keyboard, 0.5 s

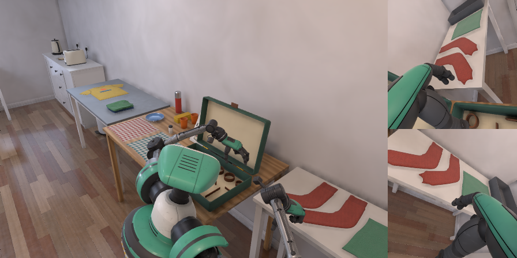R 337 771 706, 1 100 1, 90 -1 44, 96, tips 15 -12 123, 24 105 124, 6 106 125, -10 40 66, -21 39 60. L 207 770 1104, 17 98 -6, -93 18 33, 82, tips 15 1 124, 24 -96 126, 6 -95 125, -10 -40 66, -21 -39 60. Base. Camera 973, 0 47 88, 100 1 0

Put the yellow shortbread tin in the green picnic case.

L> x1 B 1 16 0.2
